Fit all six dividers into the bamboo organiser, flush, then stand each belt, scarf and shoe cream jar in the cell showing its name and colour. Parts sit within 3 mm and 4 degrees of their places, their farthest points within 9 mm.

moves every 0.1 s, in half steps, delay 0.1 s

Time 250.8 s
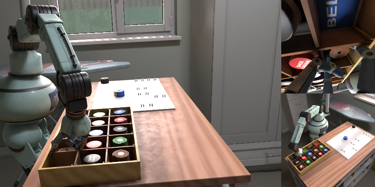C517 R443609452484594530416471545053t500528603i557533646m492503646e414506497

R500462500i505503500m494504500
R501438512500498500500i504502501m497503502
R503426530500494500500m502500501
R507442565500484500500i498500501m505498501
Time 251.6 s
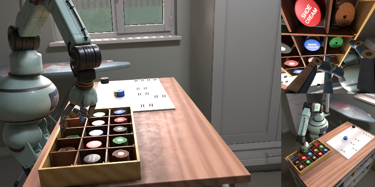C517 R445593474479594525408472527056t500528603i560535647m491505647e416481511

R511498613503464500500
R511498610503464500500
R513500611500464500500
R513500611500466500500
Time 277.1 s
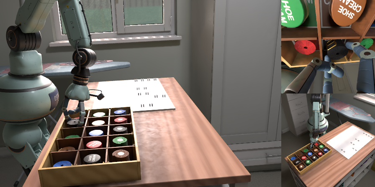C517 R428604500474596486463477410049t500528603i552530647m492503646e419463533

R500524500
R500510500
Ri499500500m501501500
Rm502501500
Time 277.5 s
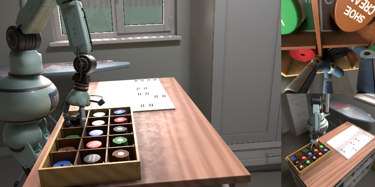C517 R428609500474596486463477410049t500528603i553530647m492504647e422468531

Ri498501499m503501500
Ri507505500m502502500
Ri508505499m501503499
Ri508504500
Ri508503499m499501499
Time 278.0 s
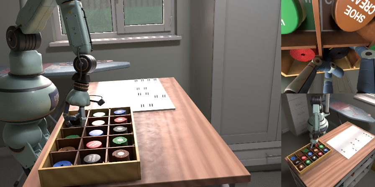C517 R428609500474596486463477410053t500528603i558534647m493505647e422468531

Rm498499500
Ri507501499
Ri505500499m498498501
Ri504500499m497497502
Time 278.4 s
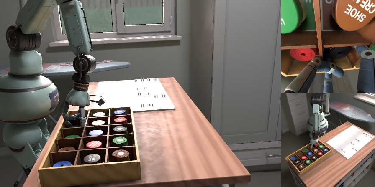C517 R428609500474596486463477410056t500528603i561535647m493506646e422468531

Ri503499499m496497502
Ri502499499m496497502
Ri501499498m497497500
Ri501500498m499498499
Rm500499498
Ri503503498m501500497
R501488502i505504499m502501497
R501474502i507504500
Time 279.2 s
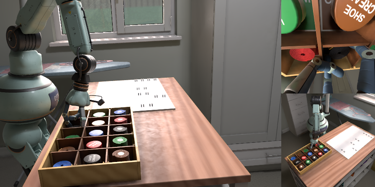C517 R428609500474596486463477410054t500528603i558533646m491504646e422468531

R500456500i504502501m500502501
R500444500i503501501m499501502
R499450498i500501501
R499466498i498500501
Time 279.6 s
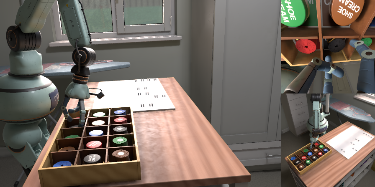C517 R429600500475596486463477410057t500528603i562535647m492506645e418461535

R500484500i497499500m500499501
hold
hold
hold
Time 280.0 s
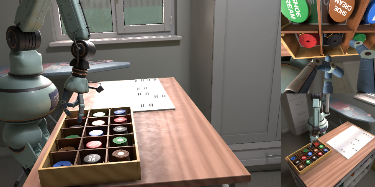C517 R428595500474596486463477410056t500528603i560534647m491505647e415458536

R500496500504500499500
R499492498510500497500
R494490499520502493500
R493490500526504488500
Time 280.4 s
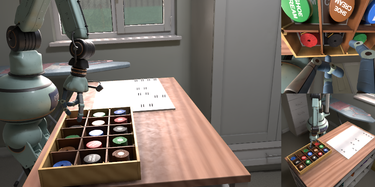C517 R428594500476597491462482409056t500528603i560534647m492505647e414458536

R491490502527504486500
R490492503524502489500
R491496502521500491500
R494498502515502493500
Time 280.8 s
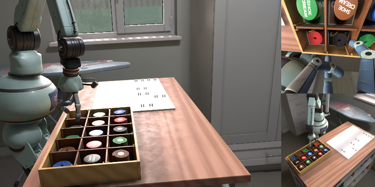C517 R426592501485598510459503409056t500528603i560534647m492505647e409456531

R494500502510502497500
R496502501506500498500
hold
R498502501
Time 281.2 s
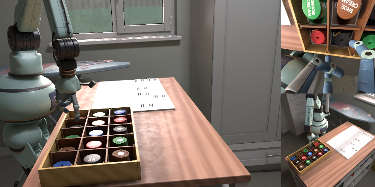C517 R426593501488598517459510409056t500528603i560534647m492505647e407457528

hold
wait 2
Ri502501502m511494493
Ri502501501m514492491
Ri502502501m514492491
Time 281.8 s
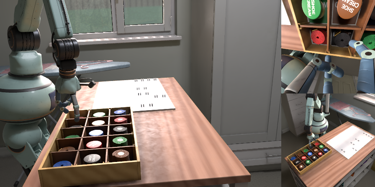C517 R425593502488598517459510409055t500528603i561535647m493504646e407457528

Ri504503500m513492490
Ri505503499m511493489
Ri505503500
Ri505503499m505497493
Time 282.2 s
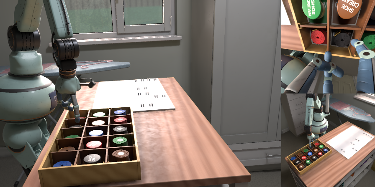C517 R425593502488598517459510409061t500528603i565538648m510494634e407457528

Ri504502499m504498493
Rm504498493
Rm504498493
Rm504498493
Rm504498493
Rm500500496
Rm504498492
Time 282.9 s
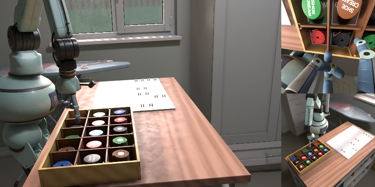C517 R425593502488598517459510409068t500529601i571541647m514492624e407457528

Rm504498492
Rm505497491
Rm504498491
Rm504498491
hold
Rt500499503m505497490
Rm505497490
hold
Rm504497490
hold
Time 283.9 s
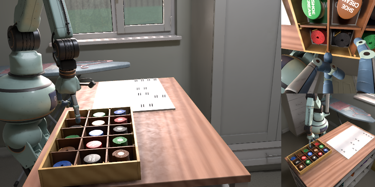C517 R425593502488598517459510409069t500530598i571541647m514492615e407457528

Rm504498490
R500502500
R500512500m505497490
R500522500m505497489
R500534500
R502540499
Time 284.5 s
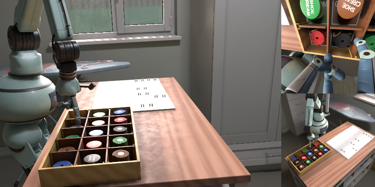C517 R425595502487598517459510409069t500530598i571541647m514492614e408459527

R500538500m504497489
R500532500
R498520501
R497510502
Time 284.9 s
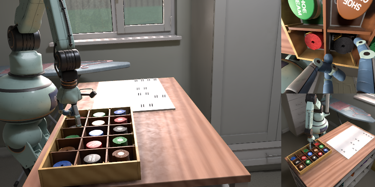C517 R425603502487598517459510409069t500530596i571541647m514492613e411464523

R498504504
hold
R498494501m504497489
R498488501i498499501
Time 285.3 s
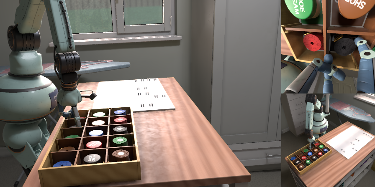C517 R425605502488598517459510409070t500530597i572542646m514492612e412465523

R500476500
R502466499i499500501
R500462497
R499464498i501500500
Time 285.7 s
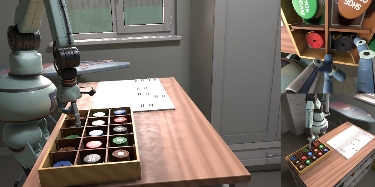C517 R425600502488598517459510409069t500530596i570541647m514493612e410461525

R500472500
R500484500m504497489
R502492499m504497489
hold
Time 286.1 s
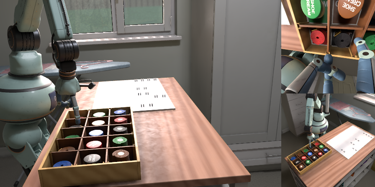C517 R425594502488598517459510409070t500530597i571541647m514492611e407457528

R500500500
hold
R500500500502502499500
R502492506502504499500
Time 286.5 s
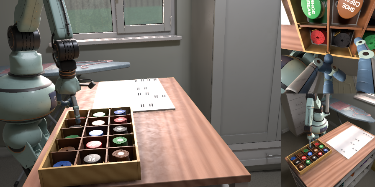C517 R425593502488598517459510409070t500531596i571541647m514493611e407457528

R504482512500508500500
R510480523500518500500m504497489
R517482532500528500500
R522488541500532500500
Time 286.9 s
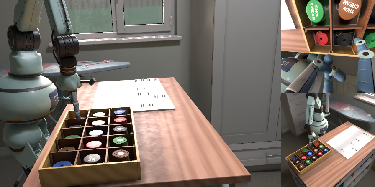C517 R427590505490598518450511414070t500530595i571541647m514493611e406455530

R523492546500534500500
R523494546501534502500
R524496547502536499500
R523500546502536499500
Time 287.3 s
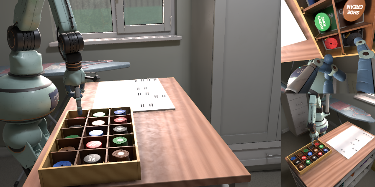C517 R432588515494598520430510430070t500531596i571541647m514493611e406452536

R523502546500534500500
R522504541500530500500
R518506537502526499500
R514510527502520499500
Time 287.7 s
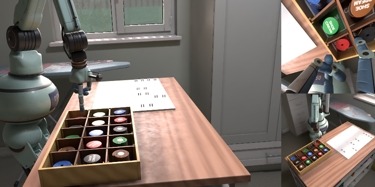C517 R437589525499598521414510449070t500531595i571541647m514493611e407451541

R509514521500514500500
R505516514500508500500
R503512508
R502508503
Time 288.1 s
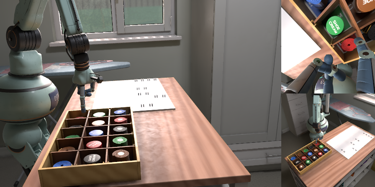C517 R439592529501598521410510457070t500531597i571541647m514493610e410452542

hold
hold
hold
R501514502
R502530503
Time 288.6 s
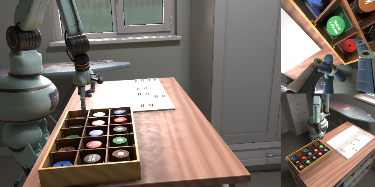C517 R439592529501598521410510457070t500531596i571541647m514493611e410453541

R501542502
R500544500
R498542501m504497489
R498534501
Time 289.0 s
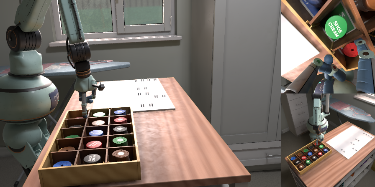C517 R439600529501598521410510457070t500531595i571541647m514493611e416458538

R497518502
R494504502
R494500502
R497498502
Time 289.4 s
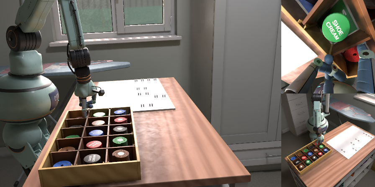C517 R438605530501598521410510457070t500531596i571541647m514493611e418461536

R498494501
R500488500i499500500
R500476500
R500466500
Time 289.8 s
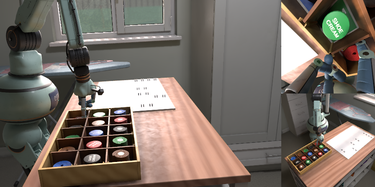C517 R438604530501598521410510457070t500531595i571541647m514493611e417460537

R502462499
R502464499
R500474500
R500482500
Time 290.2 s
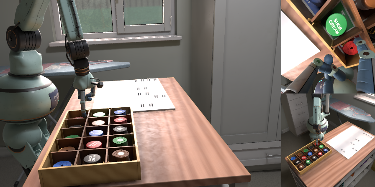C517 R438596530502598521410511457070t500531596i571541647m514493610e413454540

hold
hold
hold
R510488500
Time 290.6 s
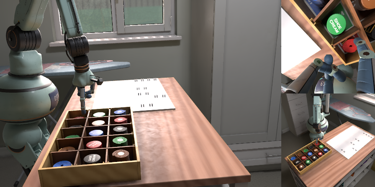C517 R438594530501598521410510457069t500531595i571541647m514493611e411453541

R524476502
R554474504
R584480504
R596490504
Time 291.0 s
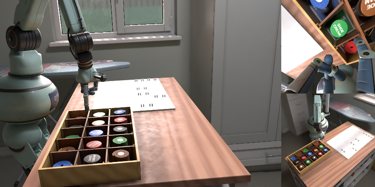C517 R444590530501598521410511457070t500531596i571541647m514493610e411452544

R594500504
R575508503
R552514502
R530516502
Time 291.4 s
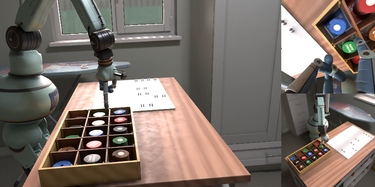C517 R464589531501598521410510457070t500531596i571541647m514493611e419458545

R514516502
R504510499
R500506500
hold
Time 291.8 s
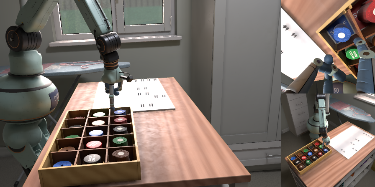C517 R468592531501598521410510457069t500531595i571541647m514493611e423461544

hold
hold
R500512497
R502528496
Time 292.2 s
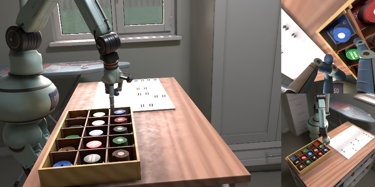C517 R468593531502598521410511457070t500531596i571541647m514493611e423461544

R503540498
R502546499
R500548500
R500546500
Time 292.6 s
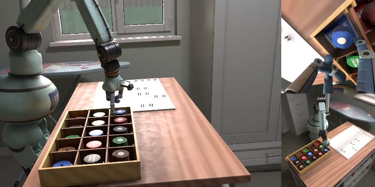C517 R468602531501598521410510457069t500531595i571541647m514493611e427466542

R502530503
R504514505
R506510505m505495487
R509508508
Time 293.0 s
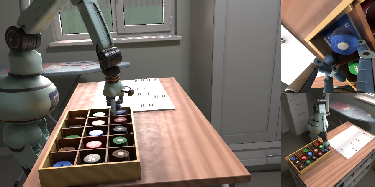C517 R468607531502598521410511457070t500531595i571541647m515493609e430470540

R510508510
R510510510
R507510510
R506508508
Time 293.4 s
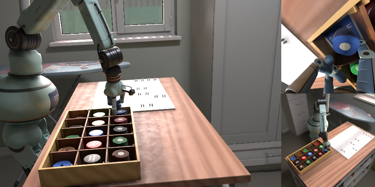C517 R469607532502598521410511457070t500531594i571541647m515494609e430470541

R505502506
R504492505
R502474503
R498458501m505496487
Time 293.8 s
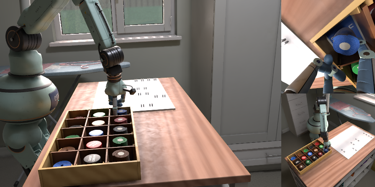C517 R470605533501598521410511457070t500531596i571541647m515492610e430470542

R497452500
R499454498
R502466499
R500480500500498500500
